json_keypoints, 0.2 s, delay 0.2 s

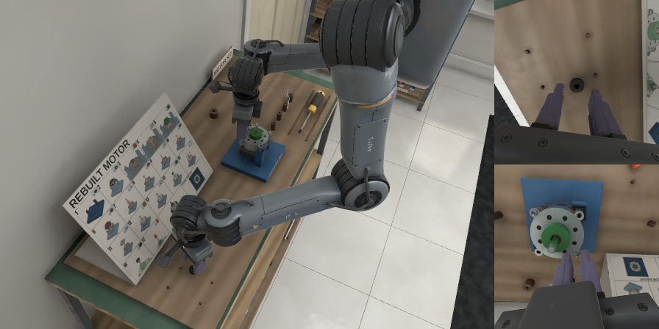R 309 29 140, 0 1 -100, -24 97 1, 14. L 251 408 58, 0 0 -100, 91 -41 0, 37. Base. Camera -37 849 1087, 23 -59 -78, -90 -44 6
{"right": {"points": [309.3, 28.2, 259.6, 313.0, 12.7, 139.5, 304.9, 45.3, 139.7]}, "left": {"points": [251.8, 407.6, 178.0, 277.2, 396.1, 57.9, 225.5, 419.3, 58.1]}, "base": [0.0, 0.0, 0.000]}

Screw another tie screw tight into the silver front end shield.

{"right": {"points": [309.3, 28.9, 251.6, 324.0, 21.1, 131.5, 294.4, 37.1, 131.6]}, "left": {"points": [252.0, 407.8, 178.0, 277.5, 396.3, 57.9, 225.8, 419.6, 58.1]}, "base": [0.0, 0.1, 0.000]}
